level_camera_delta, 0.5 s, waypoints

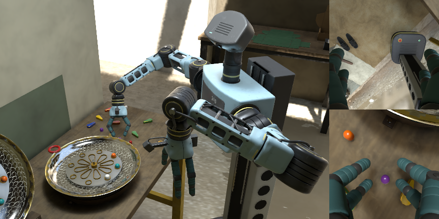R -209 866 1263, 4 90 -44, -100 0 -9, 38, tips 19 -27 131, 19 27 131, -19 26 131, -19 -27 131. L 40 584 655, 0 100 0, -27 0 96, 112, tips 19 66 131, 19 -66 131, -19 -66 131, -19 66 131. Base. Camera 919, 0 50 87, 100 -1 0

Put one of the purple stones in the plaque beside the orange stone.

R498528497501500500485t500507500i500491500m500491500r500507500 L500500500500500500500 B500500500
